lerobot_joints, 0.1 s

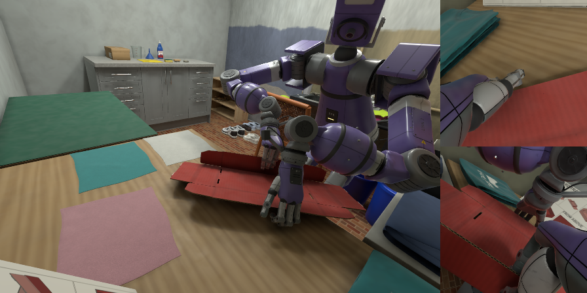R joints 99 40 -95 127 23 -48 58, 436 40 39, 17 20 -96, 63 73 26, 0, tips 16 23 124, 20 37 120, 5 39 121, -12 47 122. L joints 77 32 -52 101 30 -104 111, 560 153 16, 7 -31 -95, -48 -84 24, 0, tips 65 -96 80, 23 -81 105, 5 -84 111, -14 -79 106. Torso joints 373. Base. Camera 934 393 406, -54 -70 -46, -81 57 8
{"right_j1.pos": 98.7, "right_j2.pos": 39.9, "right_j3.pos": -95.1, "right_j4.pos": 126.7, "right_j5.pos": 22.9, "right_j6.pos": -48.4, "right_j7.pos": 57.6, "right_grip.pos": 0, "right_thumb_x.pos": 16.1, "right_thumb_y.pos": 23.2, "right_thumb_z.pos": 123.8, "right_index_x.pos": 19.6, "right_index_y.pos": 36.6, "right_index_z.pos": 119.9, "right_middle_x.pos": 4.7, "right_middle_y.pos": 39.0, "right_middle_z.pos": 120.9, "right_ring_x.pos": -12.1, "right_ring_y.pos": 46.6, "right_ring_z.pos": 122.0, "left_j1.pos": 77.4, "left_j2.pos": 31.9, "left_j3.pos": -51.7, "left_j4.pos": 101.3, "left_j5.pos": 29.6, "left_j6.pos": -104.1, "left_j7.pos": 110.9, "left_grip.pos": 0, "left_thumb_x.pos": 64.6, "left_thumb_y.pos": -95.7, "left_thumb_z.pos": 79.9, "left_index_x.pos": 22.8, "left_index_y.pos": -80.6, "left_index_z.pos": 104.8, "left_middle_x.pos": 4.8, "left_middle_y.pos": -83.9, "left_middle_z.pos": 110.8, "left_ring_x.pos": -13.5, "left_ring_y.pos": -79.2, "left_ring_z.pos": 105.6, "t1.pos": 372.6, "forward.pos": 0.0, "left.pos": 0.0, "turn_left.pos": 0.0}

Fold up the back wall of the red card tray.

{"right_j1.pos": 98.6, "right_j2.pos": 39.8, "right_j3.pos": -94.9, "right_j4.pos": 126.5, "right_j5.pos": 22.5, "right_j6.pos": -48.2, "right_j7.pos": 57.7, "right_grip.pos": 0, "right_thumb_x.pos": 18.5, "right_thumb_y.pos": 44.0, "right_thumb_z.pos": 117.7, "right_index_x.pos": 17.6, "right_index_y.pos": 24.8, "right_index_z.pos": 112.0, "right_middle_x.pos": 4.4, "right_middle_y.pos": 39.5, "right_middle_z.pos": 120.6, "right_ring_x.pos": -12.1, "right_ring_y.pos": 46.6, "right_ring_z.pos": 122.0, "left_j1.pos": 77.6, "left_j2.pos": 29.2, "left_j3.pos": -51.2, "left_j4.pos": 99.0, "left_j5.pos": 27.7, "left_j6.pos": -107.3, "left_j7.pos": 115.9, "left_grip.pos": 0, "left_thumb_x.pos": 65.2, "left_thumb_y.pos": -94.9, "left_thumb_z.pos": 80.2, "left_index_x.pos": 23.2, "left_index_y.pos": -80.6, "left_index_z.pos": 105.0, "left_middle_x.pos": 4.9, "left_middle_y.pos": -84.5, "left_middle_z.pos": 111.6, "left_ring_x.pos": -13.6, "left_ring_y.pos": -77.0, "left_ring_z.pos": 105.6, "t1.pos": 372.6, "forward.pos": 0.1, "left.pos": 0.1, "turn_left.pos": 0.0}
